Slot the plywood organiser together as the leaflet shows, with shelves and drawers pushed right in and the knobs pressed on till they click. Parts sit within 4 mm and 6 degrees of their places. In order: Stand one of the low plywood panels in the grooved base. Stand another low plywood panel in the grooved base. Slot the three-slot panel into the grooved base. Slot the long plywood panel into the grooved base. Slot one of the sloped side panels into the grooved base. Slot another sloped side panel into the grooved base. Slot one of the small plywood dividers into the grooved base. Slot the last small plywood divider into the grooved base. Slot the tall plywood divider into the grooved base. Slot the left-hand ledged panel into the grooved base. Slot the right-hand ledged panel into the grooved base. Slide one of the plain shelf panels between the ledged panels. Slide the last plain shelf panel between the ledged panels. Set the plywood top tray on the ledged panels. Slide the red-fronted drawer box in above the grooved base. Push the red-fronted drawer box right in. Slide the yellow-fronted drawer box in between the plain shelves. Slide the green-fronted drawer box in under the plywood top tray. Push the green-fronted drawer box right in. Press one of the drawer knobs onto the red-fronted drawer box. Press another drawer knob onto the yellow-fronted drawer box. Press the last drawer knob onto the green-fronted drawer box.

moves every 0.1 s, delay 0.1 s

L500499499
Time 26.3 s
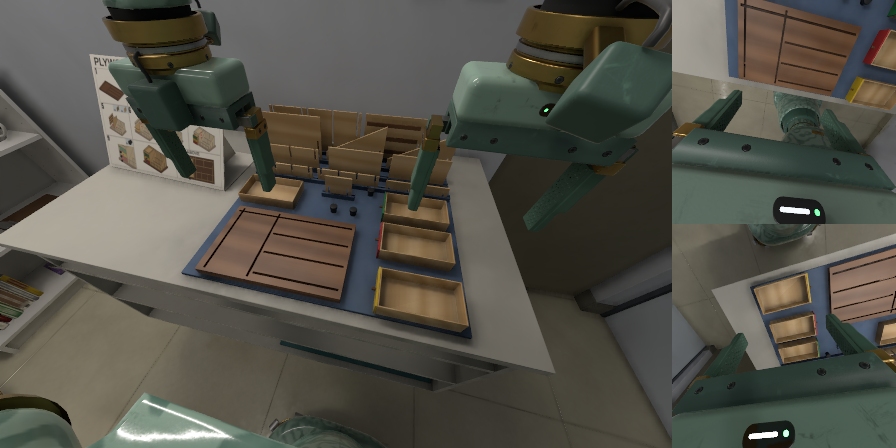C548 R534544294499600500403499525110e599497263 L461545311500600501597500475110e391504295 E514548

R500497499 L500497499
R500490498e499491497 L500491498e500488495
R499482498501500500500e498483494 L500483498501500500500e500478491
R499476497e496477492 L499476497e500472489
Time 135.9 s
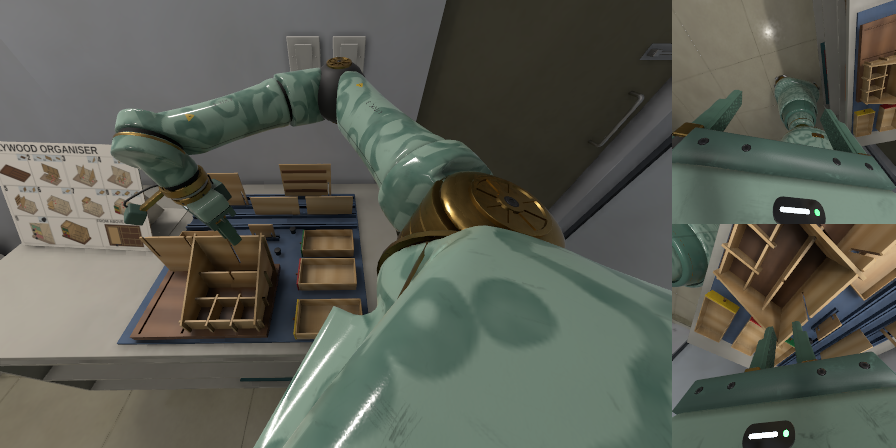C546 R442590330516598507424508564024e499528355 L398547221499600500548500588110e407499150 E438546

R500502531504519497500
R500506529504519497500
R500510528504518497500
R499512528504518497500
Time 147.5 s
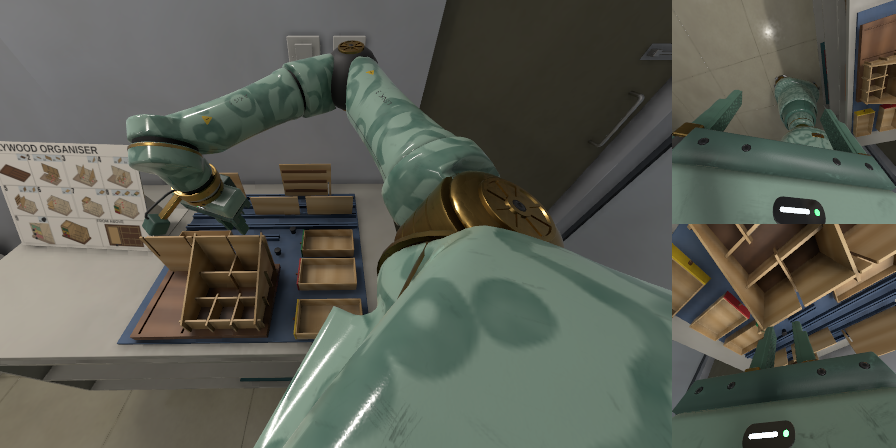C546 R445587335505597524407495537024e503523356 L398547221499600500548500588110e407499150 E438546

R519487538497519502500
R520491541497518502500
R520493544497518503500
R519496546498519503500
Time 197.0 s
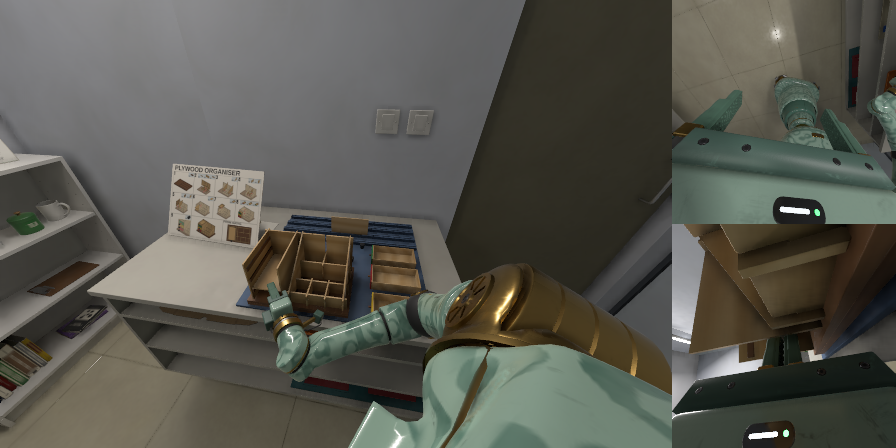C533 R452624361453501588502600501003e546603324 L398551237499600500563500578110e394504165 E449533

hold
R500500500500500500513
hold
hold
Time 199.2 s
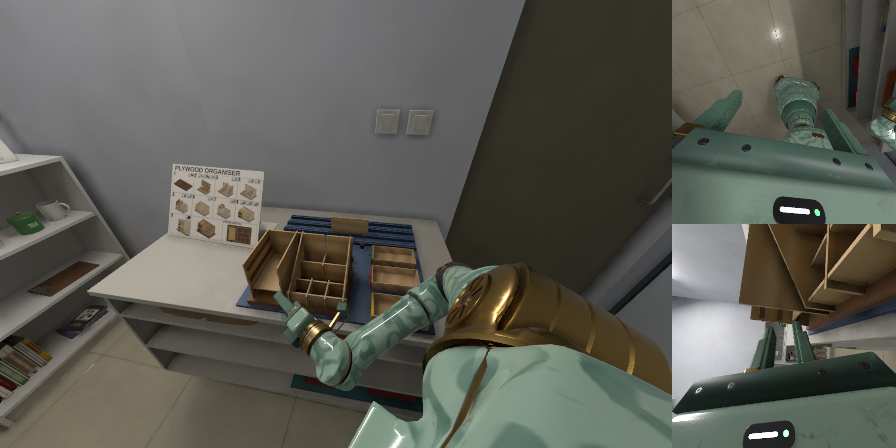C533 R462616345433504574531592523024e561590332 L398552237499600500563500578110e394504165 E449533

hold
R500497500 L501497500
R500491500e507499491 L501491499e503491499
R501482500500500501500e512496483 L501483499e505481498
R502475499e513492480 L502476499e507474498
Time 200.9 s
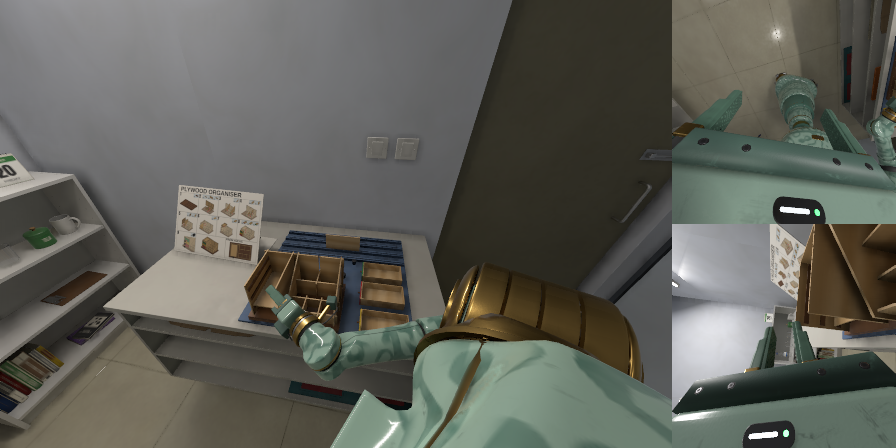C533 R456617350433504574531592523024e564605314 L391552242499600500563500578110e392503170 E449533

hold
hold
B500498501
B498493504
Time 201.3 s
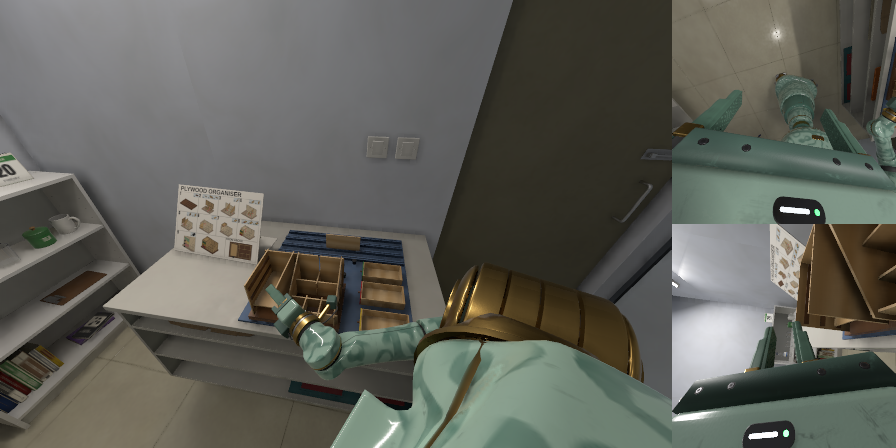C533 R456616350433504574531592523024e564605313 L391552242499600500563500578110e393502169 E449533

B497485509
B496477513
B494470517
B493464520
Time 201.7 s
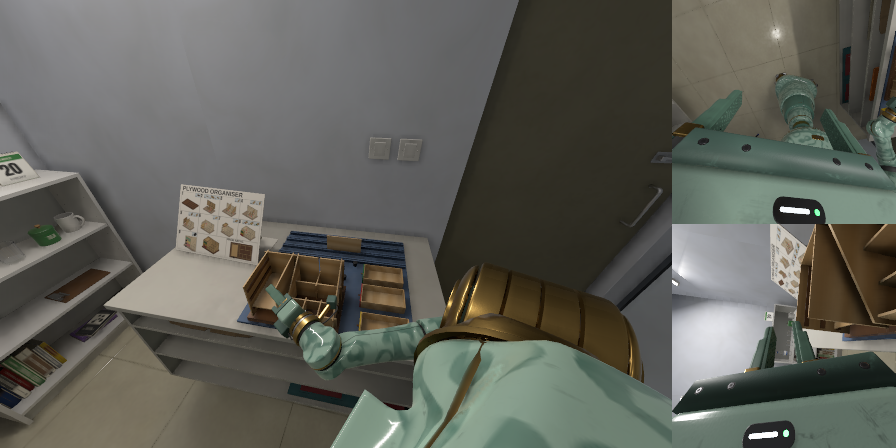C533 R456616350433504574531592523024e564605314 L391552242500600500563500578110e393502170 E449533

R501500500 B492459523
B492456525
B491453527
B491450528
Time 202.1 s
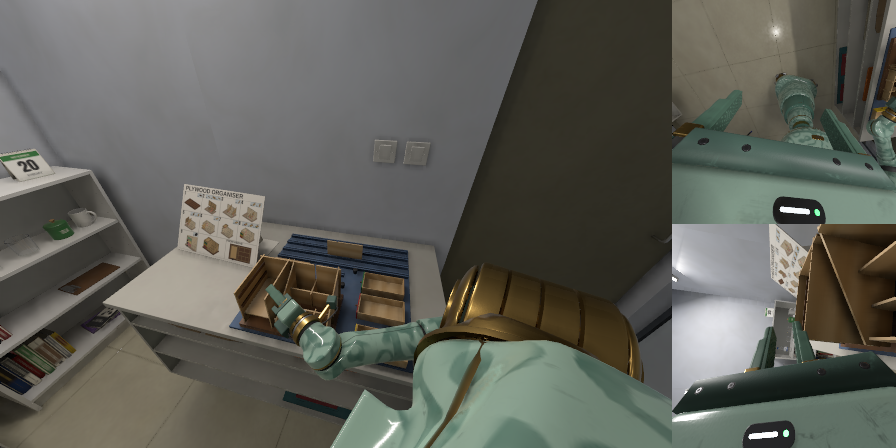C533 R456617350433504574531592523024e564605313 L391552242499600500563500578110e393502169 E449533

B491450528
B491451527
B491454525
B492458524
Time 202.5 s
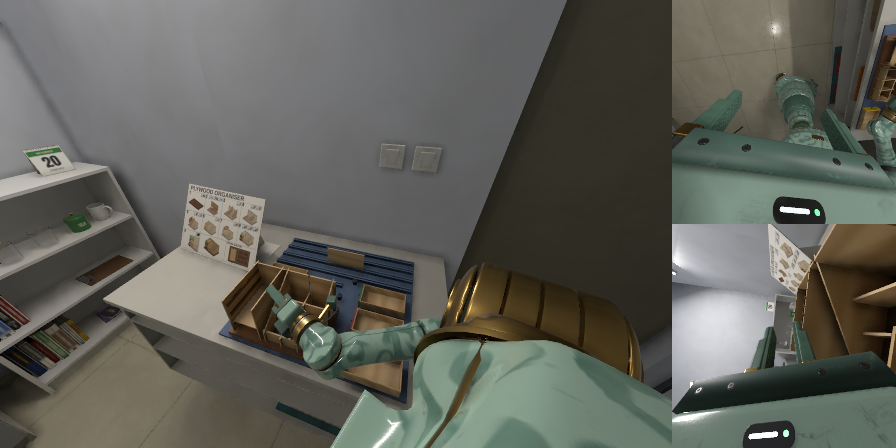C533 R456617350433504574531592523024e564605313 L391552242499600500563500578110e392502169 E449533

B493463521
B494469517
L499500499 B495475514
B497483510
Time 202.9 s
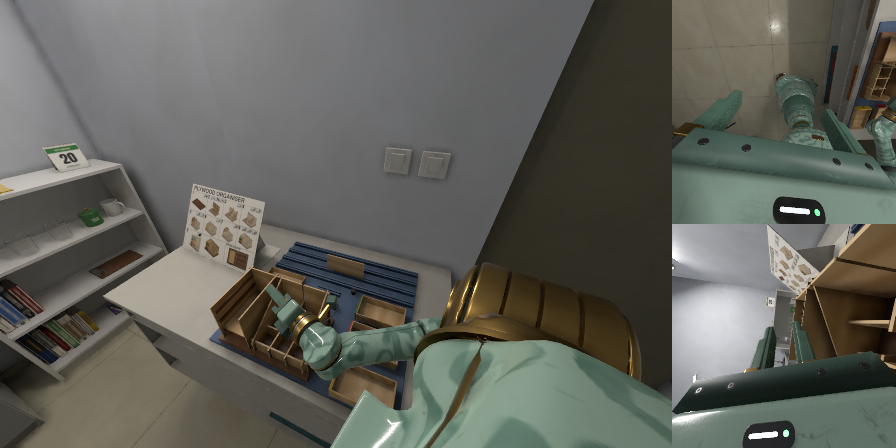C533 R456617350433504574531592523024e564605313 L391552242499600500563500578110e392502169 E449533

B498490505
hold
hold
hold
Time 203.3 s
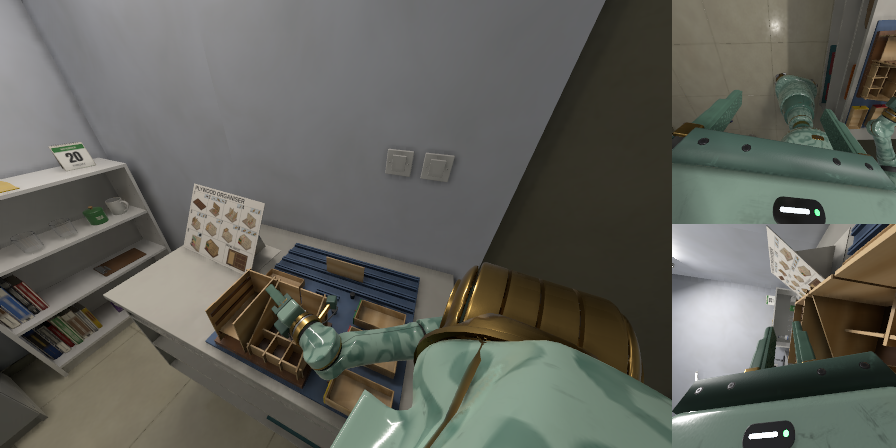C533 R456617350433504574531592523024e564605313 L391552242499600500563500578110e393502169 E449533

hold
hold
R503497506501498498500
R506493512502496495500
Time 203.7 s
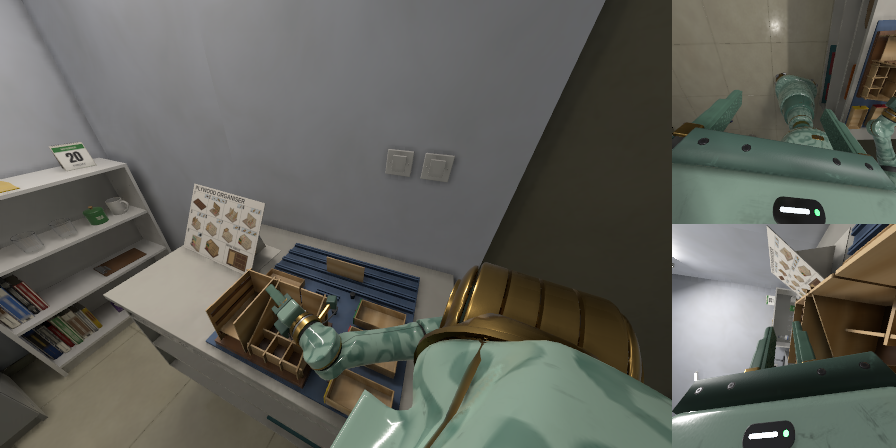C533 R456617350433504574531592523024e564605313 L391552242499600500563500578110e393502169 E449533

R511488522502493491500
R515486528502490487500
R517484531502488485500
R517486529501487485500
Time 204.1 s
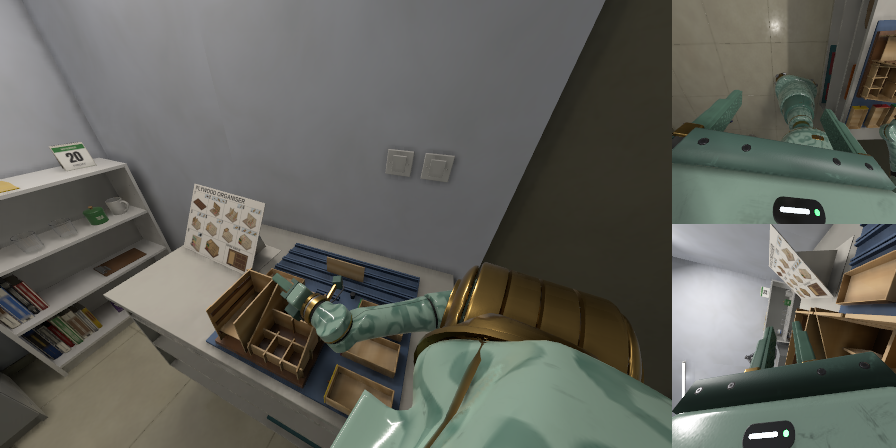C533 R460612359427510568539587529024e571592324 L391552242499600500563500578110e393502169 E449533

R517486527500487485500
R519487526500487485500
R521489524500487485500
R524491522500487484500
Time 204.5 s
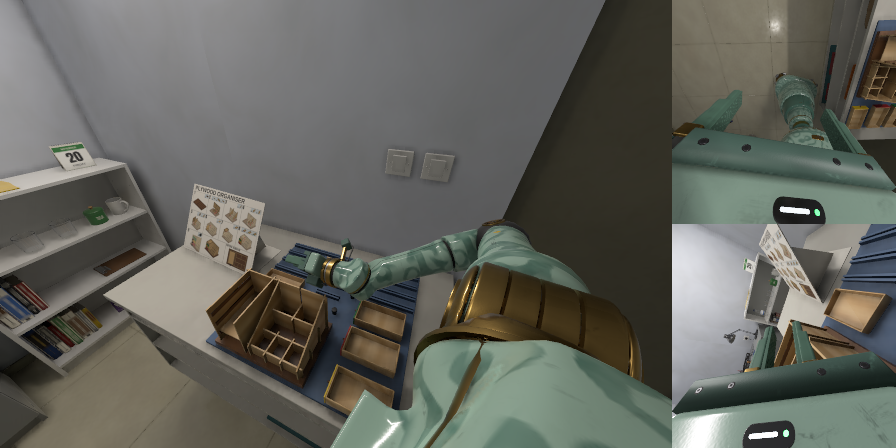C533 R467607369420524555550578537024e578562337 L391552242499600500563500578110e393502169 E449533

R527492521501488484500
R531495519502489484500
R537500517504490483500
R543505514507492483500
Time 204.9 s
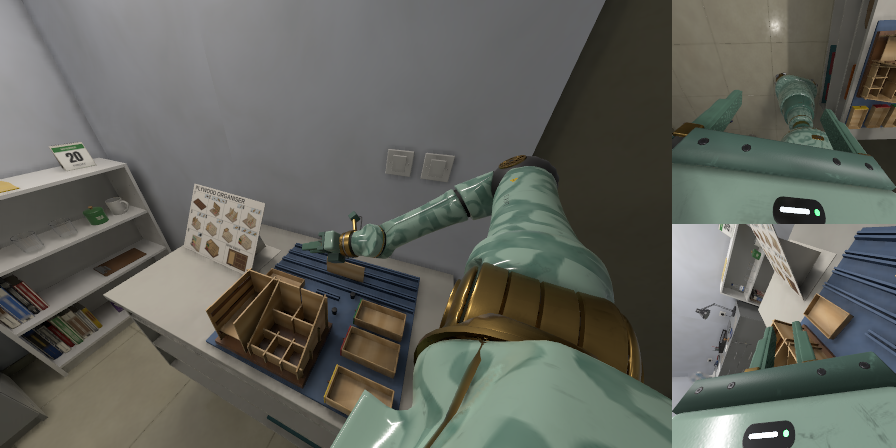C533 R479603379419544539559564549024e577534340 L391552242499600500563500578110e393502169 E449533

R549514511510494484500
R551522508512495486500
R550529507514494487500
R548533507515493489500
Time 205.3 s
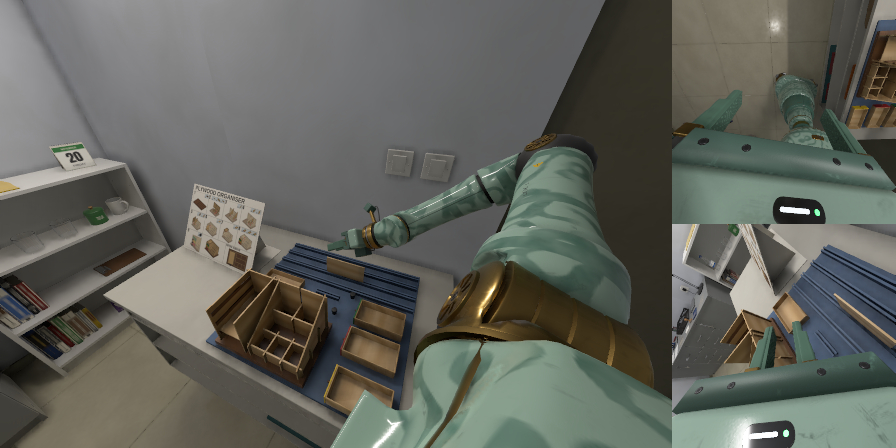C533 R498608384427557538566543562024e582527335 L391552242499600500563500578110e393502169 E449533

R545537508514491490500
R540538509513489491500
R536539512513487492500
R531538514512486492500
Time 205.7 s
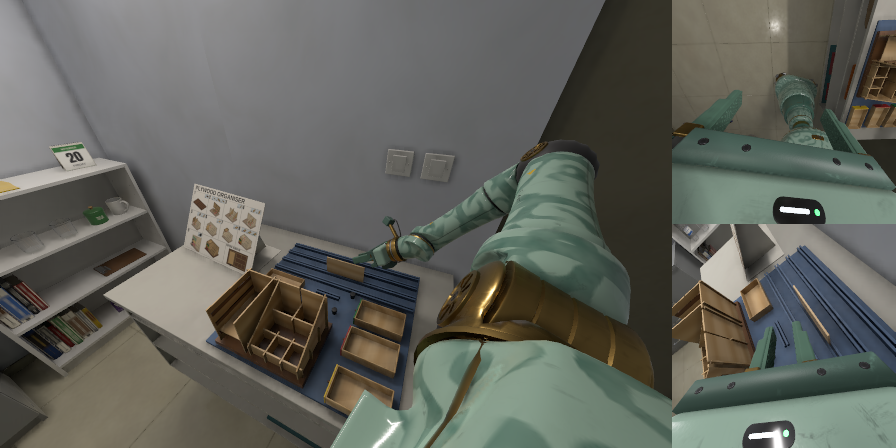C533 R515621387431560541563521575024e583530335 L391552242499600500563500578110e393502169 E449533

R523536515509485493500
R516533515507486494500
R507527512504491496500
R498519508502495498500
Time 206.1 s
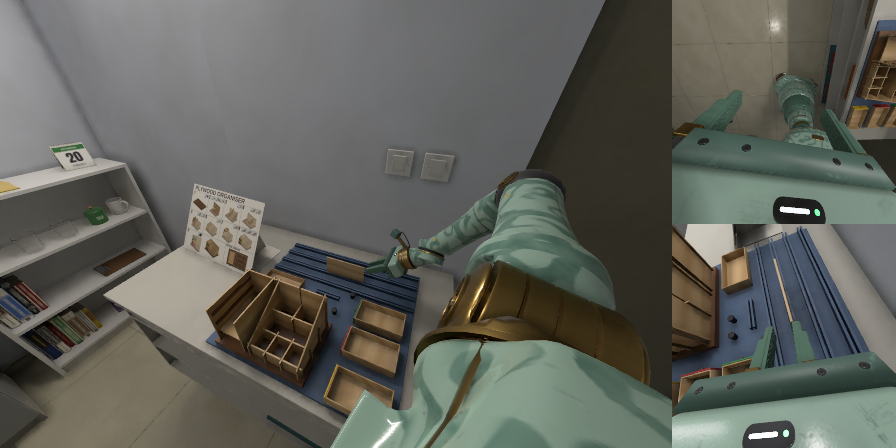C533 R528638393429561533544502590024e581543338 L391552242499600500563500578110e393502169 E449533

R496509504
hold
hold
hold
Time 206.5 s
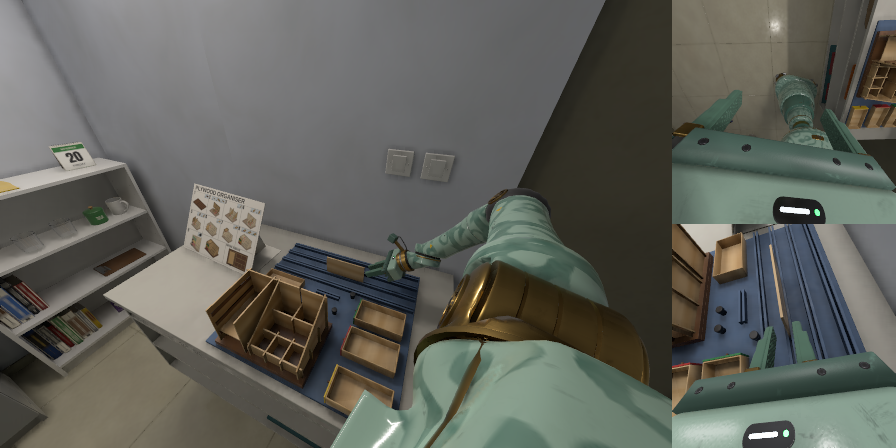C533 R527644395428562531540500592024e580550338 L391552242499600500563500578110e393502169 E449533

hold
R496503502501500500500
R491507505
R487511506
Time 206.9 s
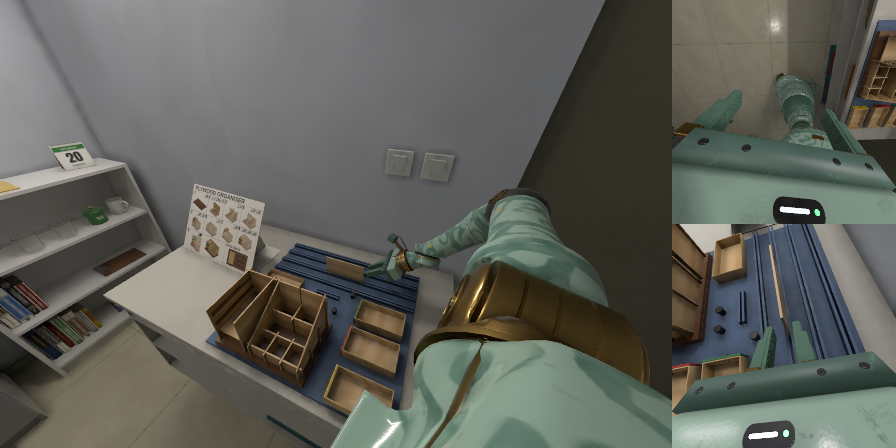C533 R527644395428562531540500592024e580551338 L391552242499600500563500578110e393502169 E449533

R486514507500500499500
R487513506
R490509505
R495505502
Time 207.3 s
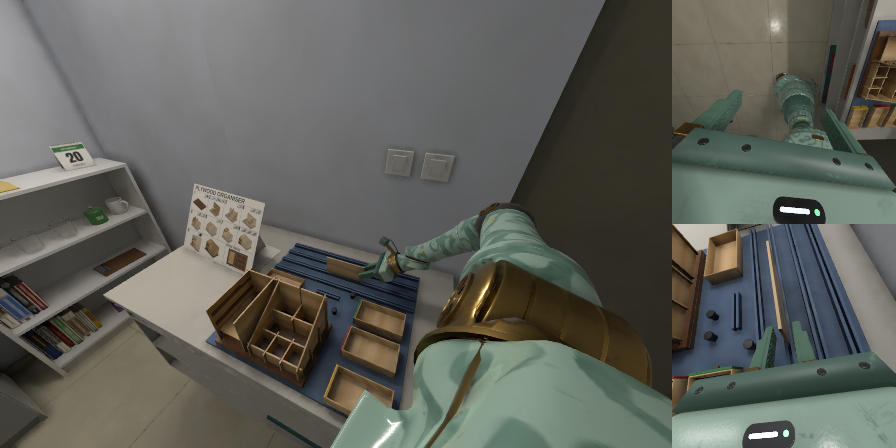C533 R522649398429563531540499592024e577559339 L391552242499600500563500578110e393502169 E449533

hold
hold
R500499500500500500476
hold
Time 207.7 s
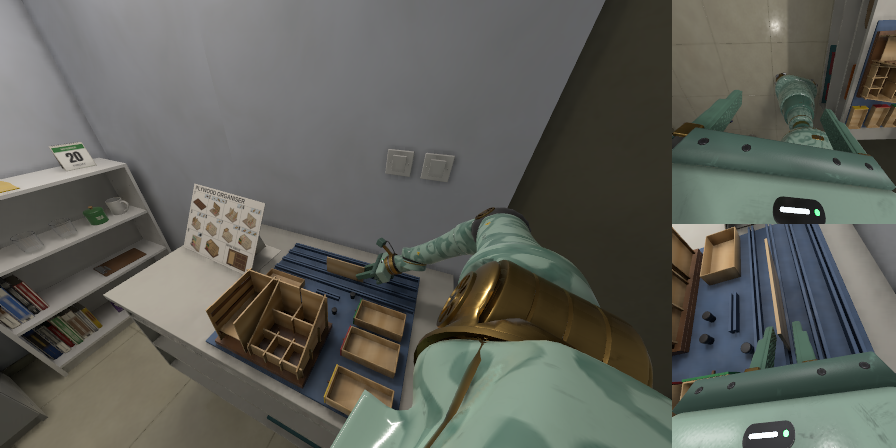C533 R520651399429563532540499592024e576561339 L391552242499600500563500578110e393502169 E449533

hold
hold
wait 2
R500500500501500500500
R500498500
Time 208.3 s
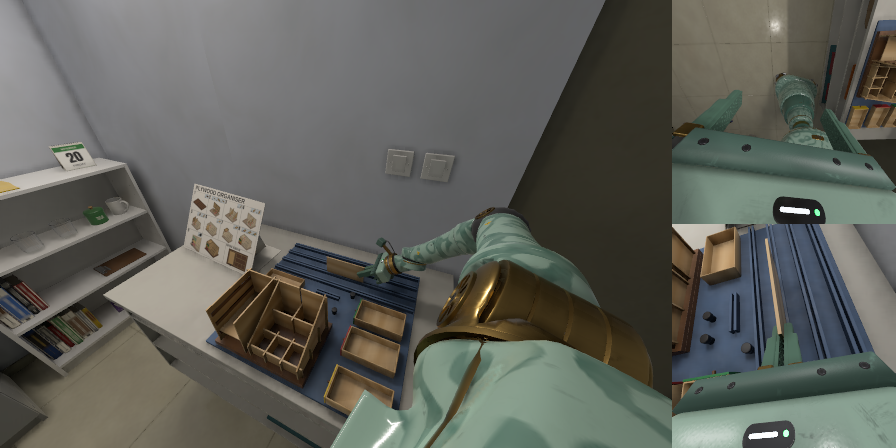C533 R520651399429563531540499592003e576560339 L391552242499600500563500578110e393502169 E449533

R501491499
R502482499
R502475498499501502500
R500472497498502504500
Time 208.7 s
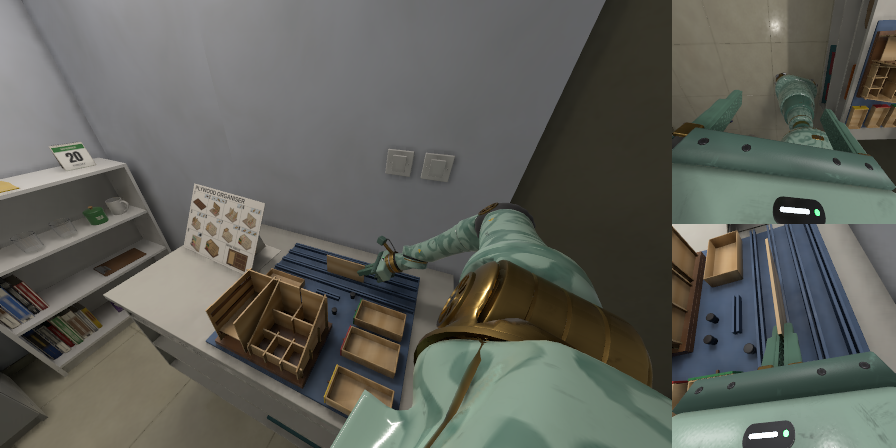C533 R520647398429563532540499592003e577557339 L391552242499600500563500578110e393502169 E449533

R496470492495504508500
R492470487492507512500
R488470482491508515500
R485471479491509515500
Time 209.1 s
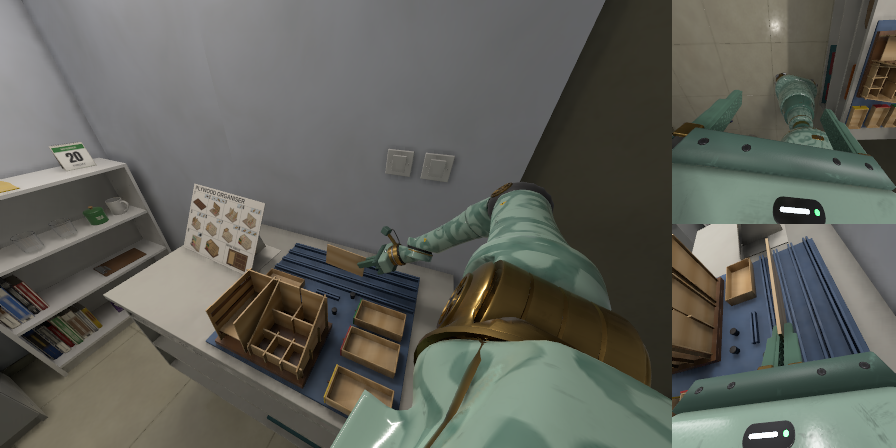C533 R518635396425557533545509589003e580546339 L391552242499600500563500578110e393502169 E449533

R482473477491509515500
R480474475492510516500
R477477473492510516500
R476479471492510516500
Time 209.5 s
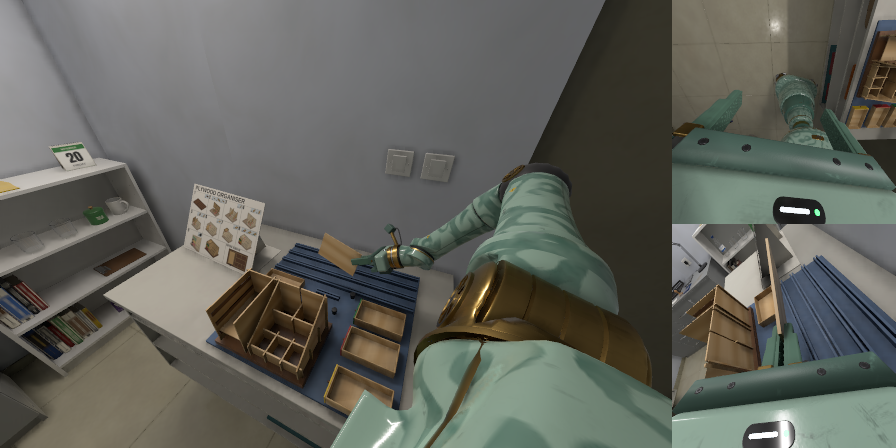C533 R511624386418544537553530579003e581538337 L391552242499600500563500578110e393502169 E449533

R474481469492510515500
R472483468493511515500
R470485466493511515500
R468487464494512515500
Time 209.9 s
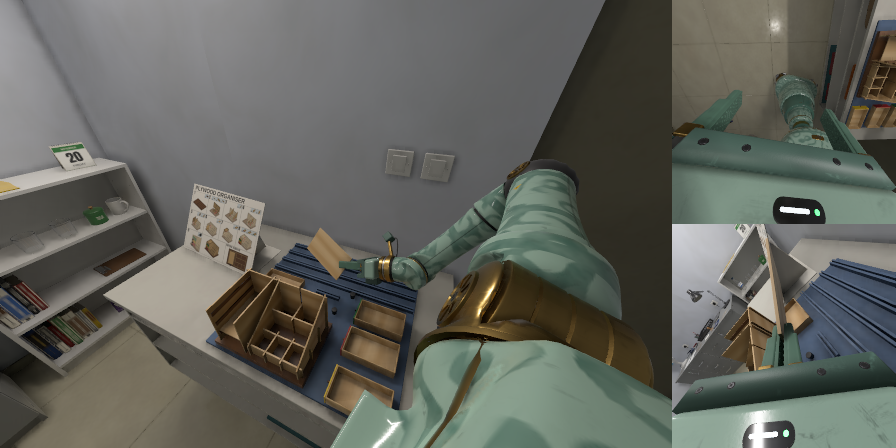C533 R500616374417530547556550566003e582538337 L391552242499600500563500578110e393502169 E449533

R467489462494512515500
R465492461494511515500
R464495461494511515500
R463497460494512515500e474565501
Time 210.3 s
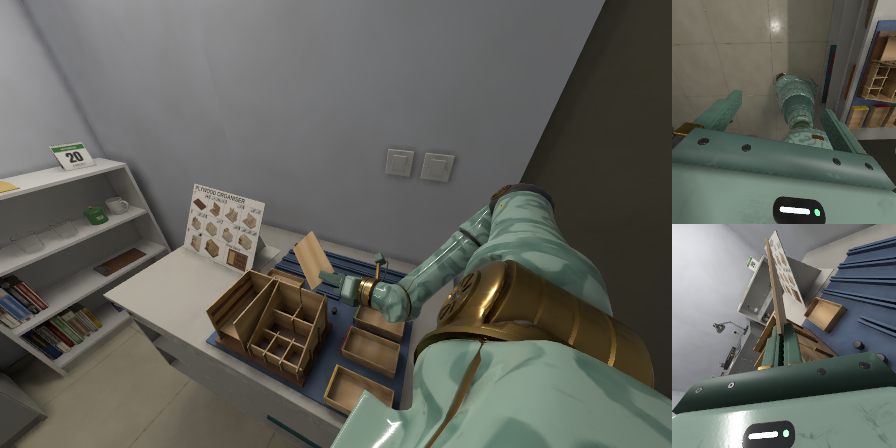C533 R486611359421517559553567551003e579551339 L391552242499600500563500578110e393502169 E449533

R464500460495512515500e466571495
R463502460495512515500
R465506462495512514500
R468508466495512513500
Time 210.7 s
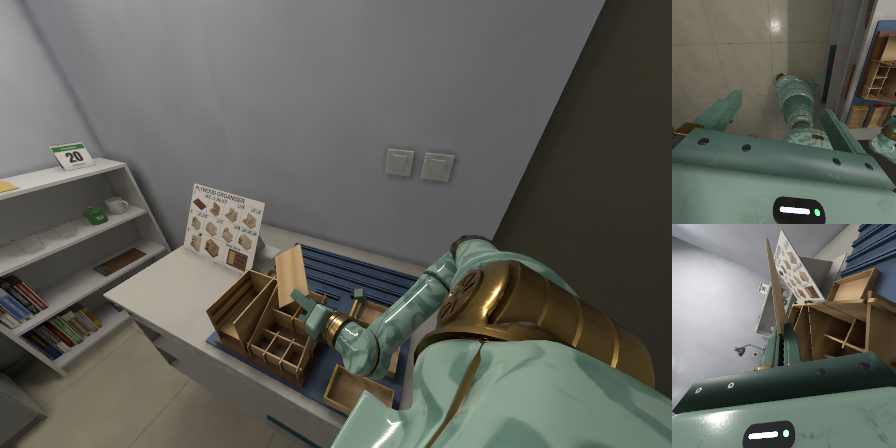C533 R471611342430506571544582537003e566580336 L391552242499600500563500578110e393502169 E449533

R476507473497509510500
R485505482498505507500
R493502492499502504500
hold
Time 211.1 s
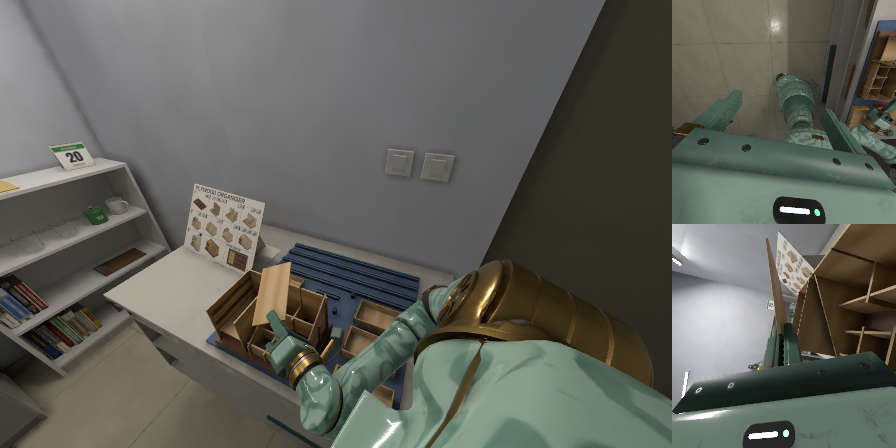C533 R460614330440500580536589527003e553601324 L391552242499600500563500578110e393502170 E449533

hold
hold
hold
hold
hold
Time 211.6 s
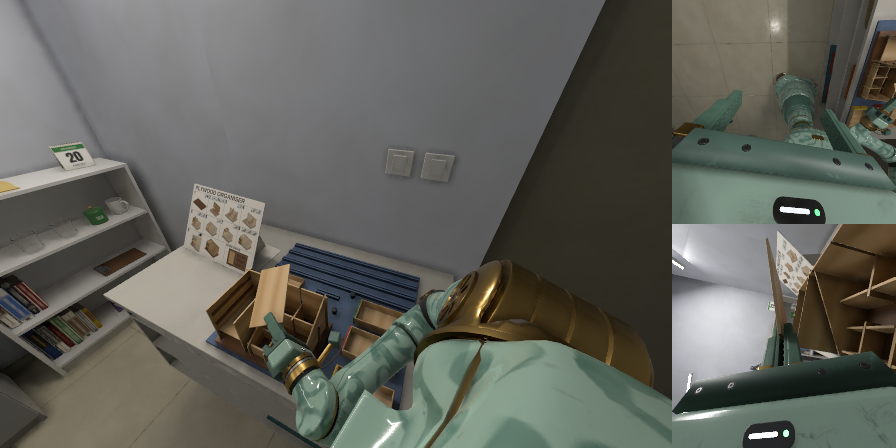C533 R460615330440500580535590526003e552602324 L391552242499600500563500578110e393502169 E449533

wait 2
R501500500 B502503500
B507511500
B513522500
B520533501
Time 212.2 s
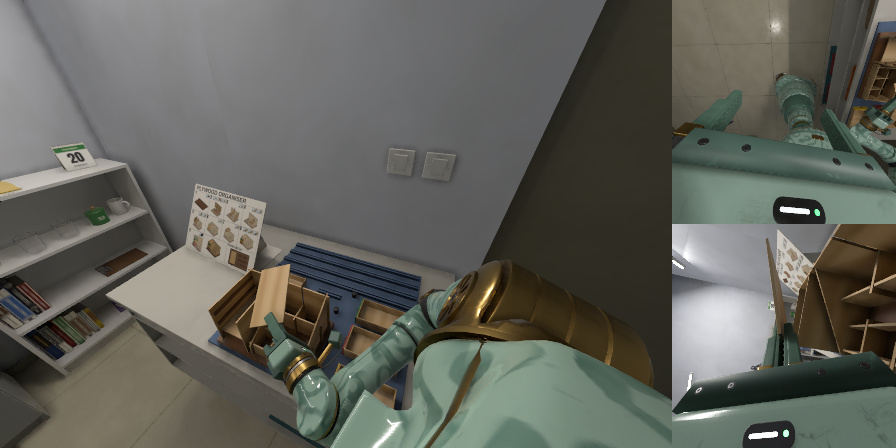C533 R459615330440499580534590526003e553602324 L391551242499600500563501578110e393502169 E449533

B524540501
R497499499 B526543501
B525542500
B522536500
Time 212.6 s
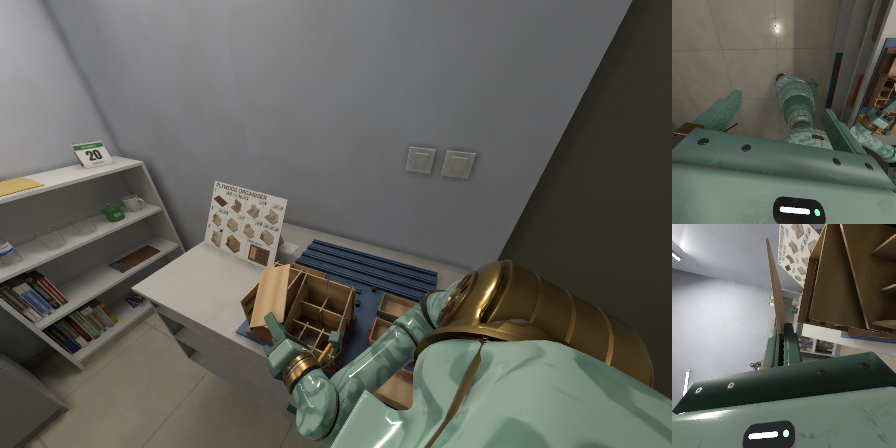C533 R460615330440500580535590527003e555602325 L391552242499600500563500578110e395502170 E449533

B517528501
B510516501
hold
hold
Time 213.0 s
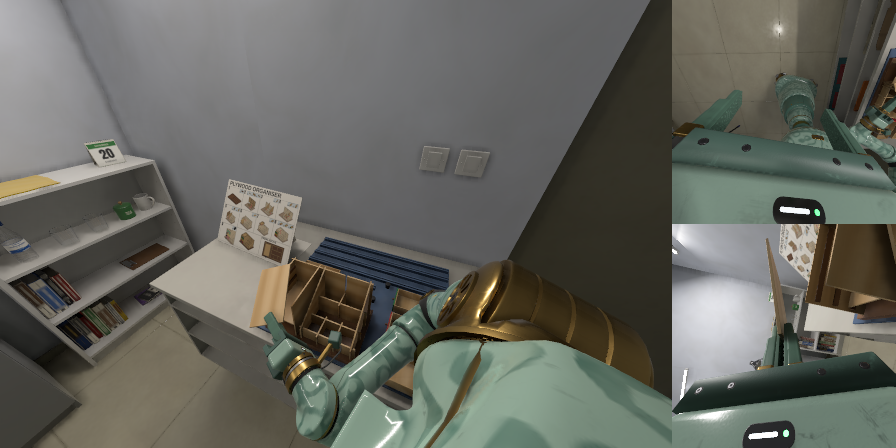C533 R460615330440500580535590527003e554602324 L392552242500600500563500578110e394502170 E449533

hold
hold
hold
R496501497499502501500
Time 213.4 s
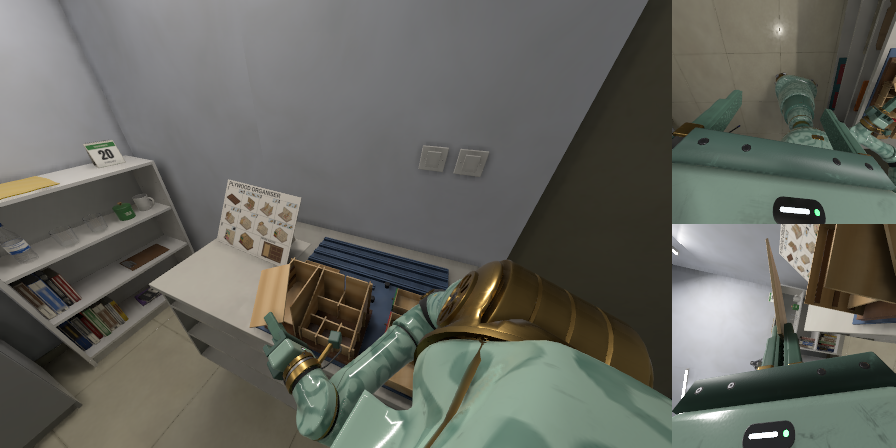C533 R460615330440500580535590527003e553602324 L391552242499600500563500578110e393502169 E449533

R493504493498504504500
R485510486497507507500
R478514479496509509500
R473519475495511510500
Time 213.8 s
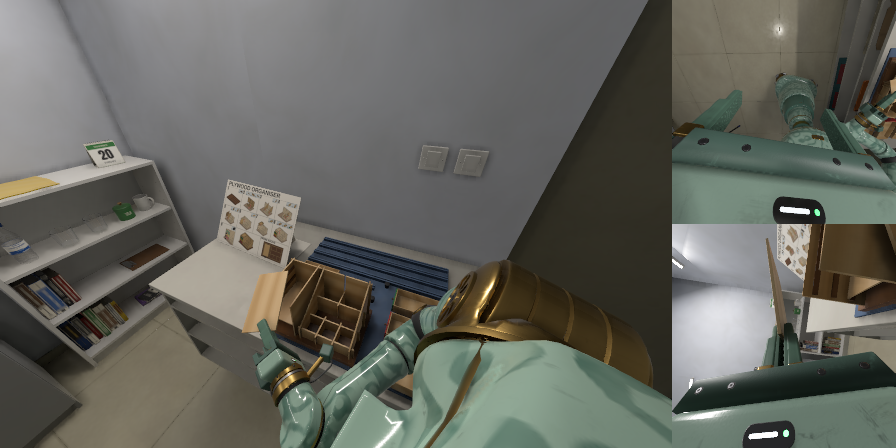C533 R456617327445499583531592523003e547607318 L391551242499600500563500578110e392502169 E449533

R473523474495512511500
R477525477495512511500
R482525480494511511500e467511456
R488524486493511511500e472506462
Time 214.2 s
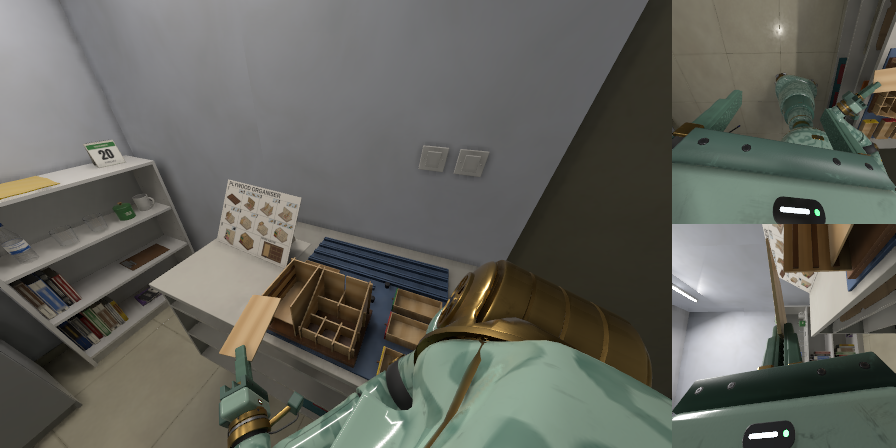C533 R445627316462496592517598511003e532618297 L391552242499600500563500578110e393502169 E449533

R493522492493512511500e477503466
R499518497494511510500
R502513501495509508500
R504508505496506505500
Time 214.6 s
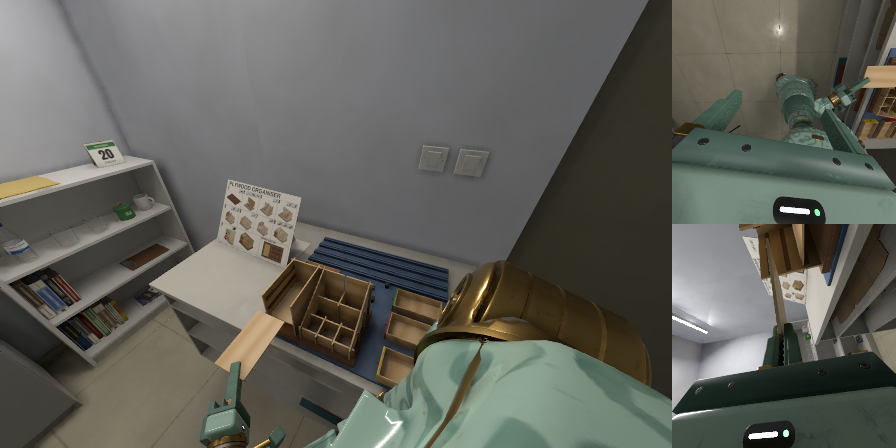C533 R442636313478500597503600501003e522620283 L391552242499600500563500578110e393502169 E449533

R505503508
hold
hold
R500500500
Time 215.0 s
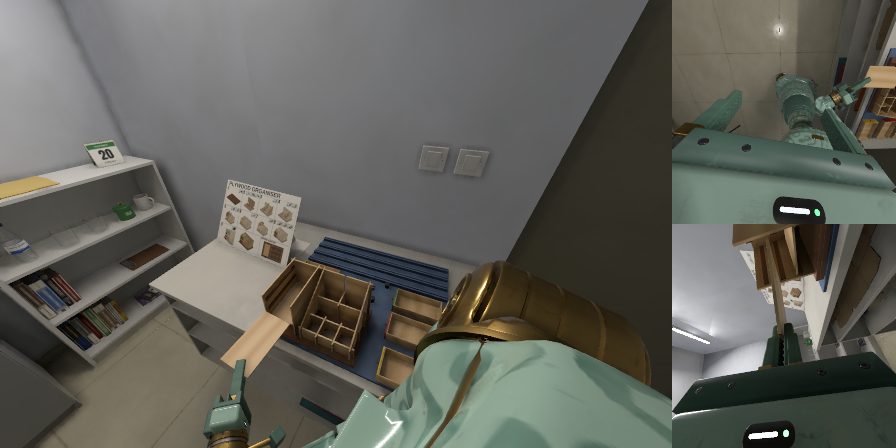C533 R444637315482502598500600498003e521620281 L391552242499600500563500578110e393502169 E449533

hold
hold
R500499500
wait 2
R500499503500501500500
R500499507500502499500
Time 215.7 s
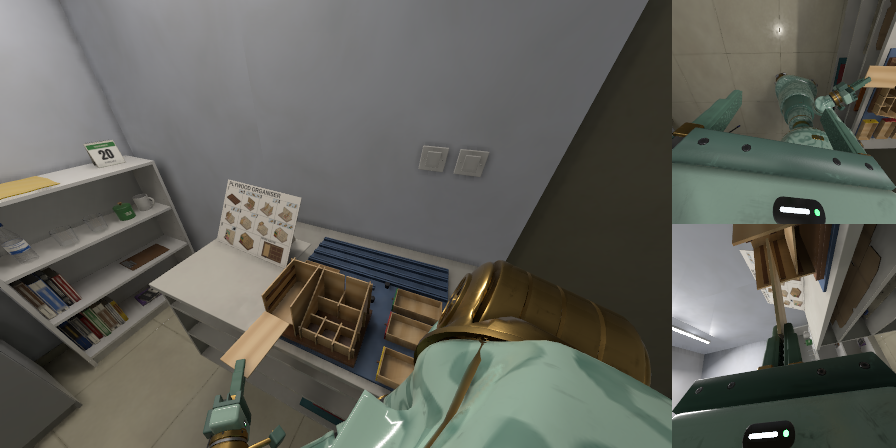C533 R444637315482502598500600498003e521620281 L391552242499600500563500578110e393502169 E449533

R501500509500502499500
R500500508500502499500
R498499506
R496499504500501500500
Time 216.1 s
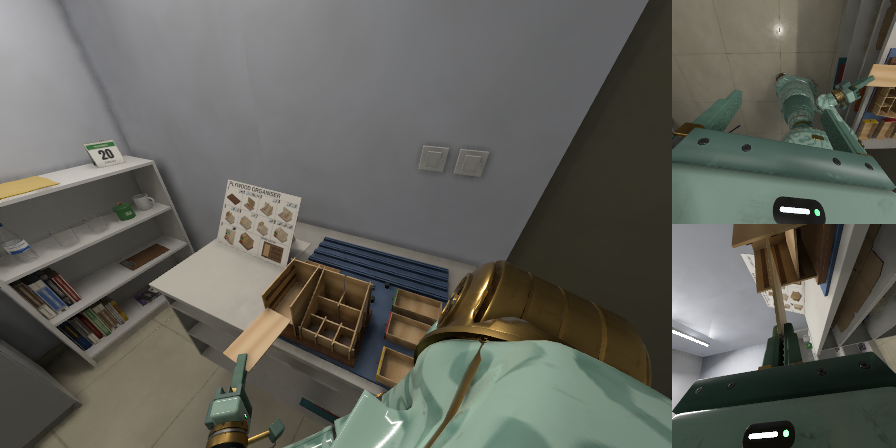C533 R443637319485502599501600498003e520620282 L391552242499600500563500578110e393502169 E449533

hold
R501499501500499500500
R506500503500495500500
R511500505500492500500
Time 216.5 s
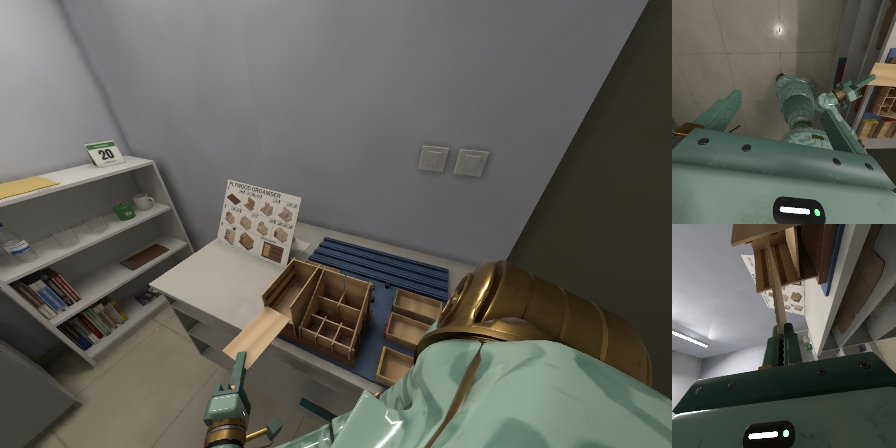C533 R443637320484502599501600498003e519620282 L391552242499600500563500578110e393502170 E449533

R513499508500492500500
R512499509500494500500
R507500506
R503500502501499500500
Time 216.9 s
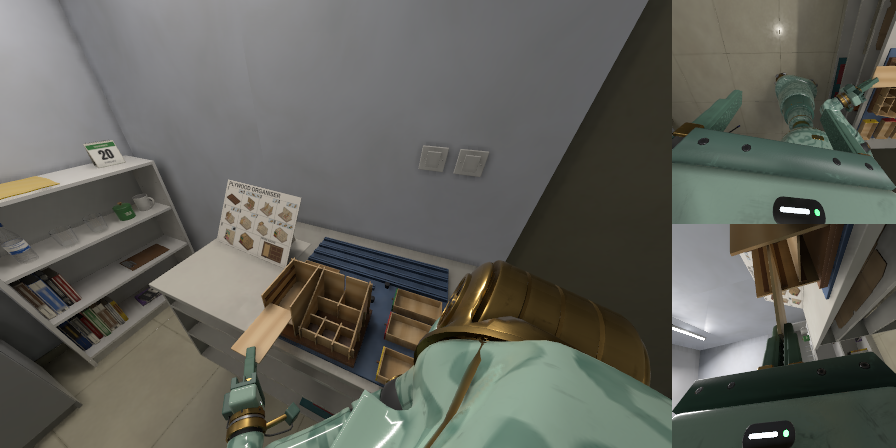C533 R448637323475503597501600497003e528620289 L391552242499600500563500578110e393502169 E449533

hold
hold
R504500508
R508500518
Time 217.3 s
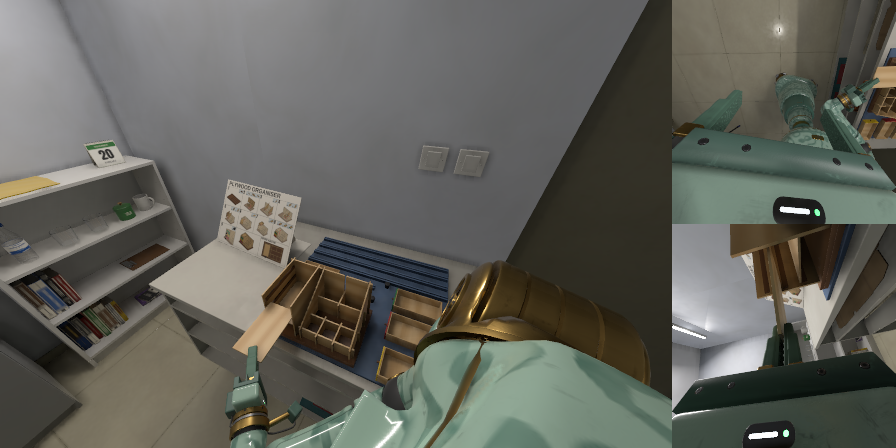C533 R448637323474502597501600498003e529620290 L391552242499600500563500578110e393502169 E449533

R513501529501500500500e512496522
R516501537e515493527
R518501541502500499500e517492527
R518501540e517491525
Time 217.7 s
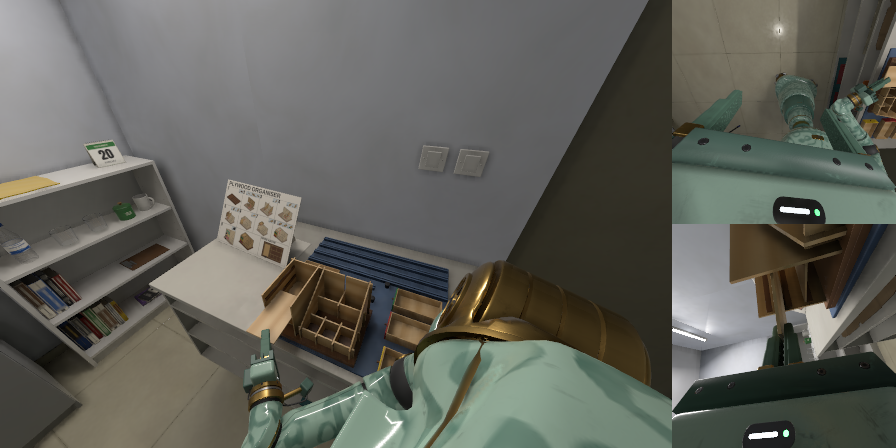C533 R454638336474501597502600499003e534618298 L391552242499600500563500578110e393502169 E449533

R517501536e515491522
R515501533e513491519
R511501525e509493514
R507500516e505495509
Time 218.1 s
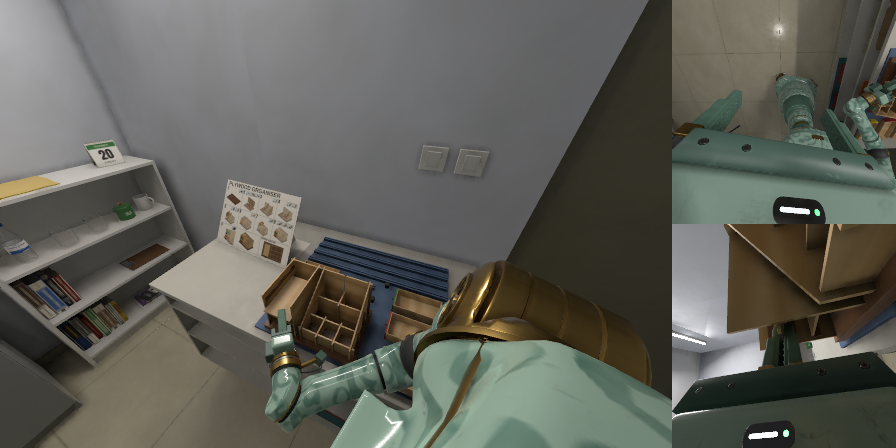C533 R460638351474500597502600500003e541614307 L391552242499600500563500578110e393502169 E449533

R504499507
R502499502
hold
hold
R500500500501500500500
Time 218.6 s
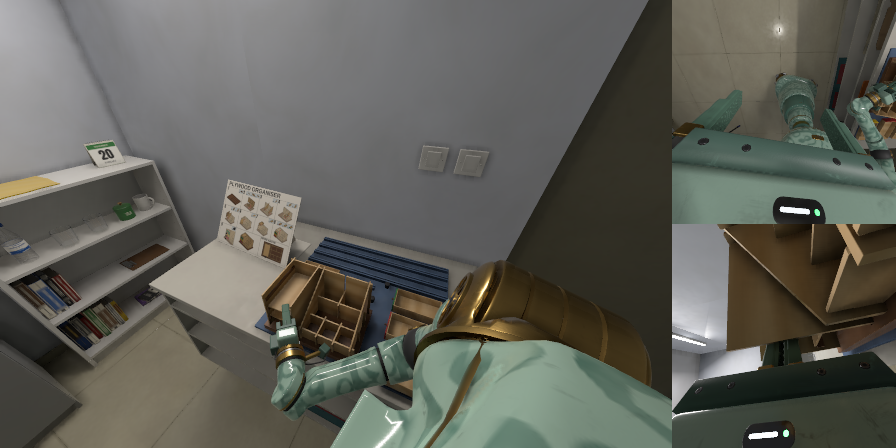C533 R462638354474501597502600500003e543613310 L391552242499600500563500578110e393502169 E449533

R500500500501500500513
hold
hold
hold
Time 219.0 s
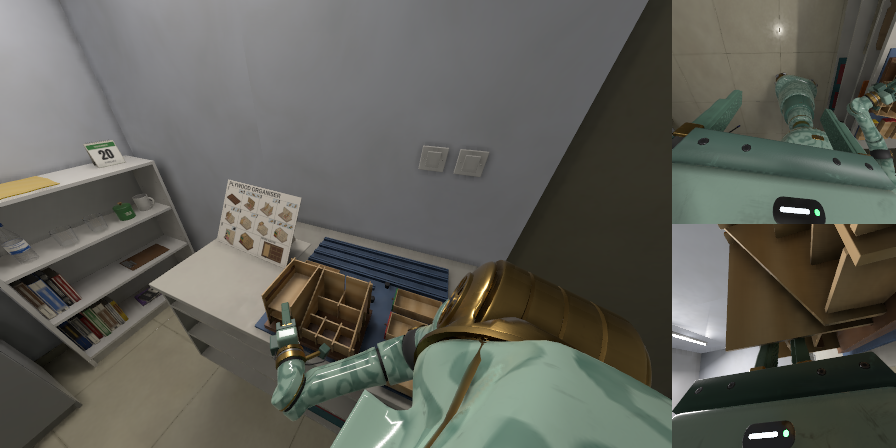C533 R462639354475500597502600501016e542613310 L391552242499600500563500578110e393502169 E449533

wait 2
R500499490
R500499480
R501498469
R503497465499500499500
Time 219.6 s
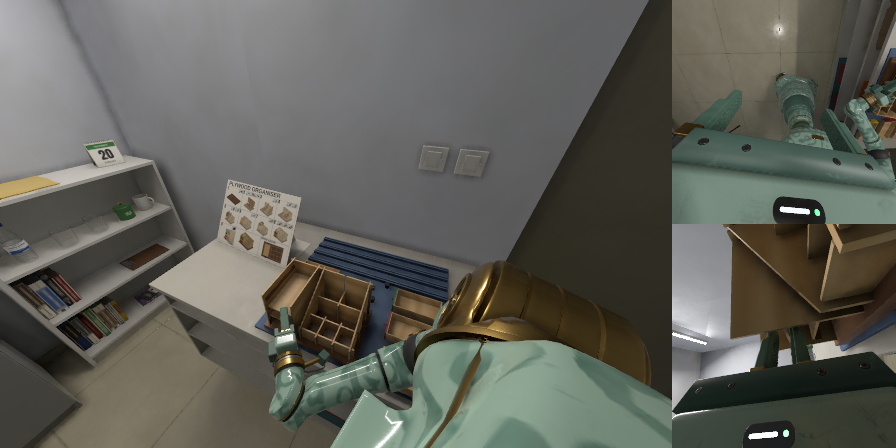C533 R462638350474500597502600501016e542614307 L391552242499600500563500578110e393502169 E449533

R509493471496497496500
R516488483493495492500
R522483497491493489500e533484521
R524479509491492488500
